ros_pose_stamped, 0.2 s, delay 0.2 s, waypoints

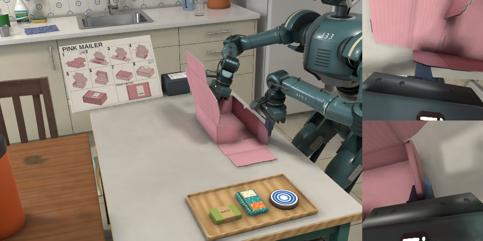R 502 -126 823, 39 0 -92, 1 -100 1, 9. L 391 162 844, 5 -15 -99, 0 -99 15, 0. Base. Camera 1000 1309 1515, -22 -87 -43, -96 27 -4
right_pose: {position: {x: 0.5018, y: -0.1264, z: 0.8234}, orientation: {x: 0.980, y: 0.008, z: 0.199, w: 0.002}}
right_gripper: {position: 0.0090}
left_pose: {position: {x: 0.3908, y: 0.1620, z: 0.8438}, orientation: {x: 0.997, y: 0.001, z: 0.026, w: 0.076}}
left_gripper: {position: 0.0000}
base: {forward: 0.0000, left: 0.0000, turn_left: 0.000}

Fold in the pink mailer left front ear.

right_pose: {position: {x: 0.5021, y: -0.1278, z: 0.8194}, orientation: {x: 0.980, y: 0.006, z: 0.197, w: 0.003}}
right_gripper: {position: 0.0044}
left_pose: {position: {x: 0.4449, y: 0.1480, z: 0.8458}, orientation: {x: 0.997, y: 0.001, z: 0.033, w: 0.076}}
left_gripper: {position: 0.0004}
base: {forward: 0.0000, left: 0.0003, turn_left: 0.000}
